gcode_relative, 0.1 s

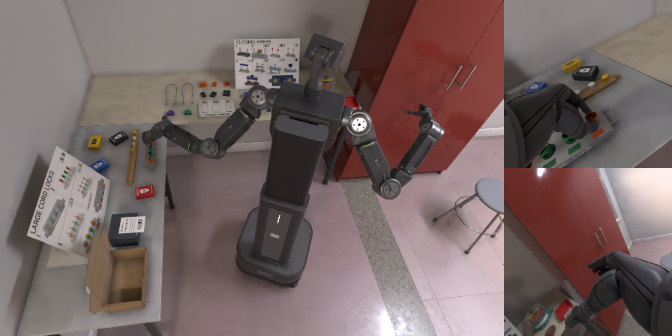R 345 -459 367, 66 68 -32, 71 -70 1, 81, tips 13 -10 103, 18 89 104, 3 90 105, -11 90 102, -24 88 86. L -2 762 40, 32 12 -94, 37 -93 0, 3, tips 13 -28 104, 13 -50 105, 6 -37 56, -8 -35 50, -18 -34 46. Base. Camera -1031 -50 1309, 63 15 -77, 30 -95 6

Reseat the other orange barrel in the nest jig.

T2 G91 G1 X-0.6 Y0.0 Z-1.6 A0.1 B-0.3 C-0.2 S0.0
